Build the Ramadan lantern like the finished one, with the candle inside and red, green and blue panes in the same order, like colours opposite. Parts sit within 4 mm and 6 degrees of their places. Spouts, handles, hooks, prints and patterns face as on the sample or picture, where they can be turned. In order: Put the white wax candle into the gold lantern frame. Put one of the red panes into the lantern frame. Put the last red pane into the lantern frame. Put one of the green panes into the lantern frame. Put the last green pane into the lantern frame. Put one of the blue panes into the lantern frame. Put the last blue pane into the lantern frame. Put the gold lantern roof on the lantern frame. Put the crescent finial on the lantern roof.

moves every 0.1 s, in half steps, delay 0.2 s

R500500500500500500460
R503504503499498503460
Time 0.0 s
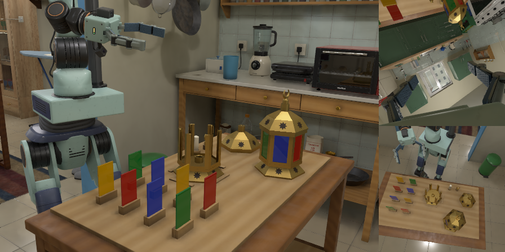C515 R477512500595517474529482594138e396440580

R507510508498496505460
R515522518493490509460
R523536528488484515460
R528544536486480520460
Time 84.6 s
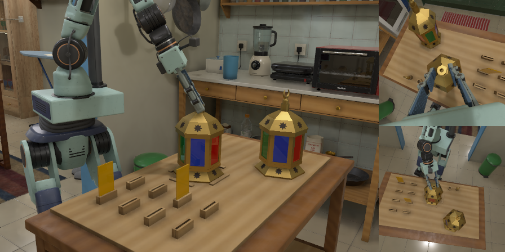C515 R508560522550586498495501400040e428445576

R502446512500496500500
R507458530500492500500
R509482548500486500500
R514514567500478500500
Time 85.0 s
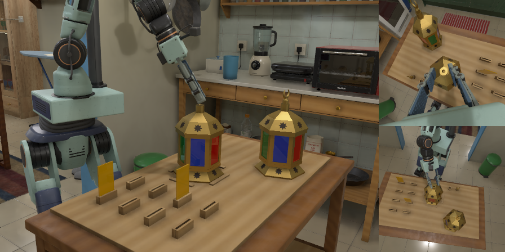C515 R509550524551586499497501400041e420442576

R516538579498470501500
R518554583499468503500
R516562584501468502500
R515568580501468502500e557518515
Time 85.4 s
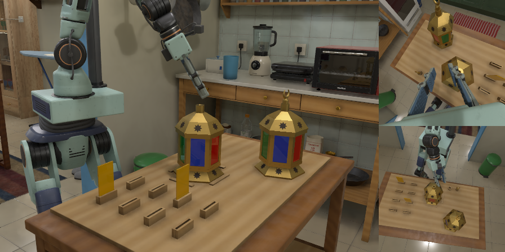C515 R511553537550586506512500401041e420442577

R514568578500468500500e561522516
R515572580500466500500e562526513
R513570574500468500500e564530511
R513570574501468502500e564534511
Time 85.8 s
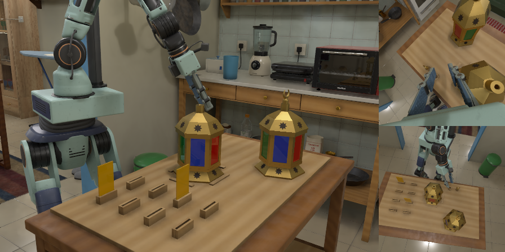C515 R515569557545587518538500408041e435447581

R514568572501468502500e562536511
R512564566500474500500e555536511
R510554556500480500500
R508536538
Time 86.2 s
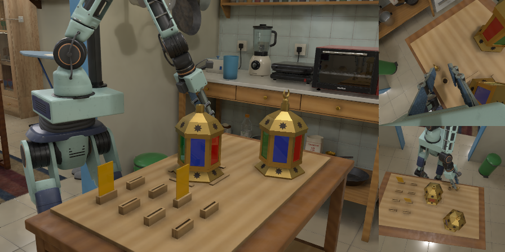C515 R518585573538588528559500419041e449455584

R504520522
R500510511
R500502504500498500500
hold
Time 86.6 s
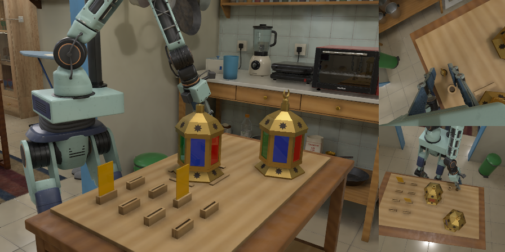C515 R520592580536588530564500423041e453458585

hold
hold
R499512498
R499528498
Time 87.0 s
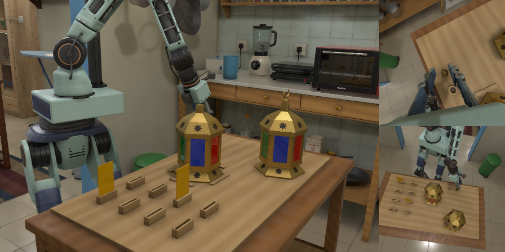C515 R520592580536588531565500424041e453458585

R499548498
R499558498e542538497
R500550500e537534501
R500532500e523522500
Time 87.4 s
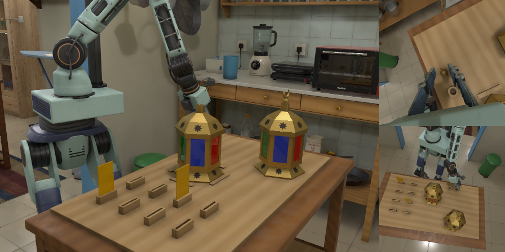C515 R520601580536588531565500424041e460464584

R499514498501502497500e510512498
Re504504499
R500500500500500500500
R501500502500500500460
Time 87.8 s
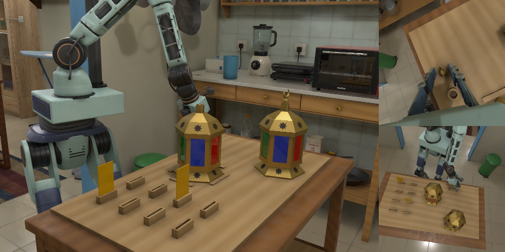C515 R520605580537588531564500423041e463467584

R501502502500500500500
hold
hold
hold
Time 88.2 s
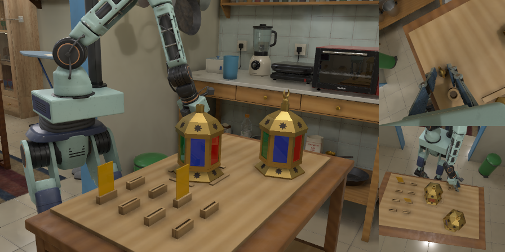C515 R520606580537588531564500423023e463467584

hold
hold
hold
R500486500
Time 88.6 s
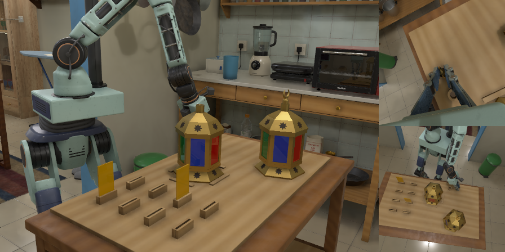C515 R520606580537588531564500423017e463467584

R500470500
R499446498
R499424496
R498406488
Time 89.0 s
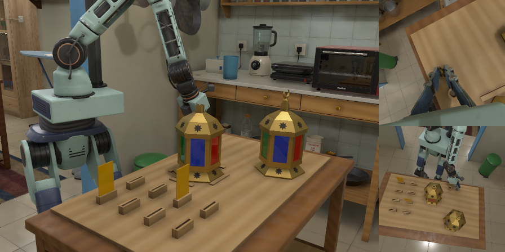C515 R520599580537588531564500423017e458462584

R498400482
R498396471e428456501
R495398463
R493404452
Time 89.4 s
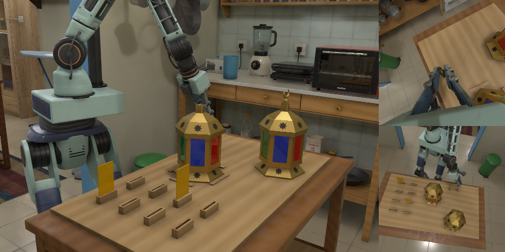C515 R519578576537588531564499423017e443451584

R490414438
R489426423501502502500
R487436413
R484452406
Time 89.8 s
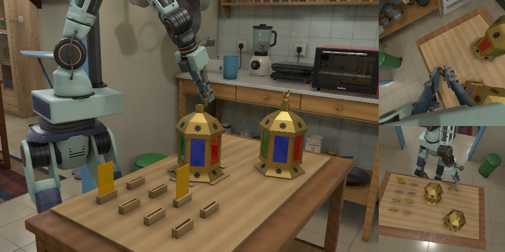C515 R517558563537588531564500423017e431446580

R482462400e510504481
R483474396
R484484399
R484492404
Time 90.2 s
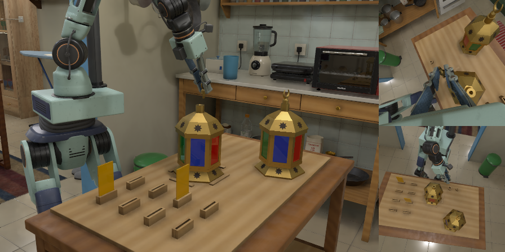C515 R513550541537588531564500423017e433447575

R484496416
R489500442
R495502468
R499500485
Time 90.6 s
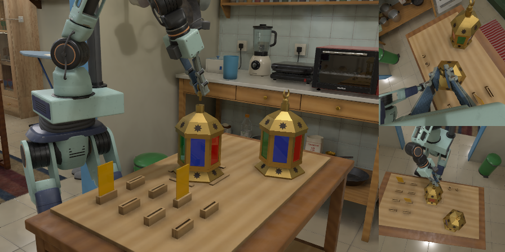C515 R509548524537588531564500423017e439450568

R500500494
R499500498500502500500
hold
hold
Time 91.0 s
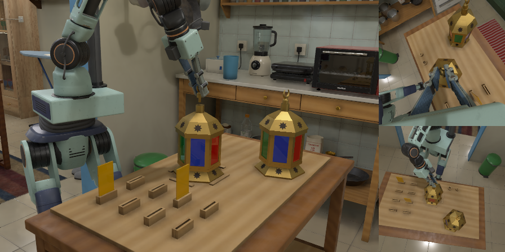C515 R509548521537588531563500423017e440451567

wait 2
R503506501
R503512503498500501500
R503516503
R501516502
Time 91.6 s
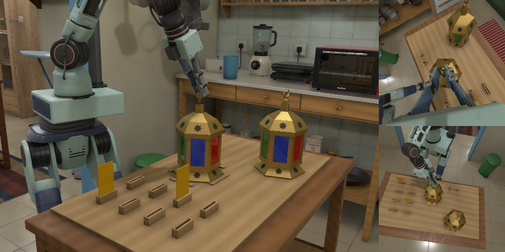C515 R509549522537588530563500423017e440451567

R500518500e513506501
R500518500
R500520500
R500518500
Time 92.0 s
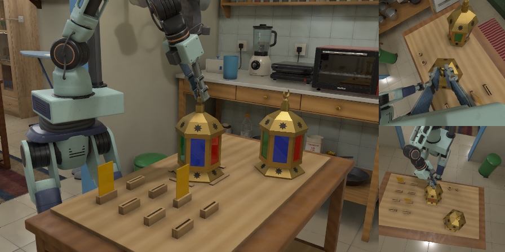C515 R510553522537588530563500422017e442452567

R500512500
R500508500
hold
hold
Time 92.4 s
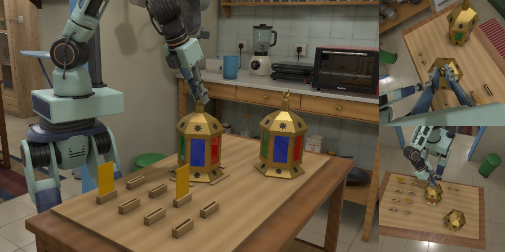C515 R510554522537588530563500422017e443452567

R500504500
R500498500
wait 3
R500498500500500500523
hold
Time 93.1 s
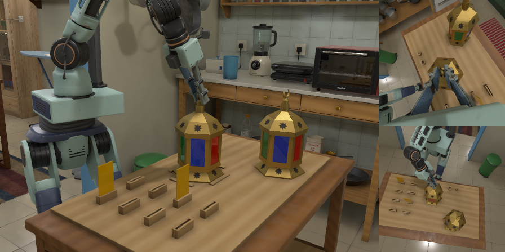C515 R510554522537588530563500422017e443452567

hold
hold
hold
hold
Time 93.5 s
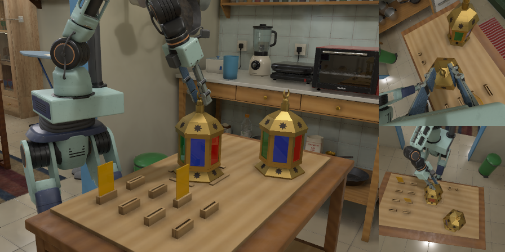C515 R510554522537588530563500422040e443452567

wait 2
R499492498
R496480495
R488464490
R479450482
R464442471
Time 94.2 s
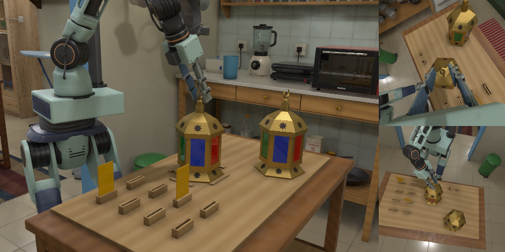C515 R508550521537588530563500422040e440451567

R452444462
R451456460e482494492
R456470463
R469482473
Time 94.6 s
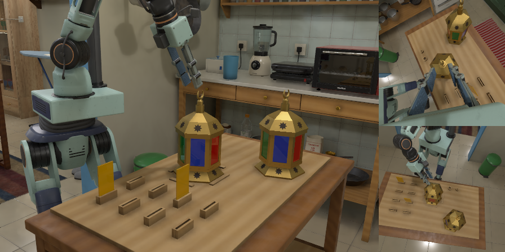C515 R500539515537588529563499422040e435448566

R481490484
R491496493
hold
R500500500
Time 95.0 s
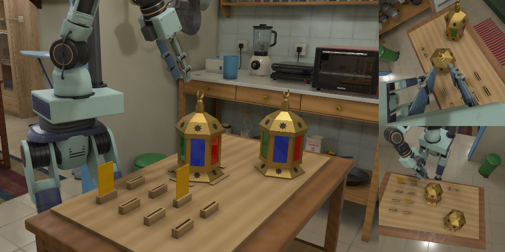C515 R494535509537588530563499422040e433448564

hold
hold
hold
hold
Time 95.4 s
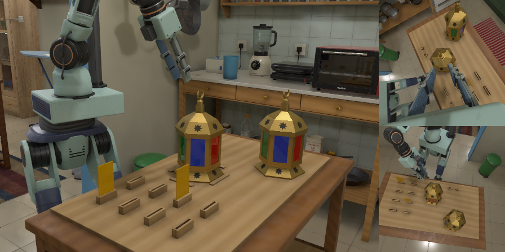C515 R494535509537588530563500423040e433448564

hold
hold
hold
hold
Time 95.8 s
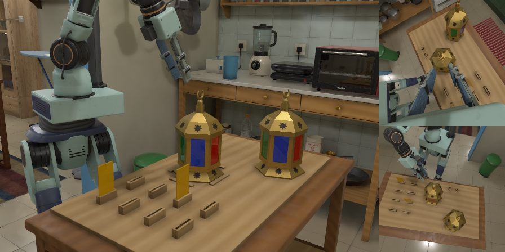C515 R494535509537588530563500423040e433448564

done
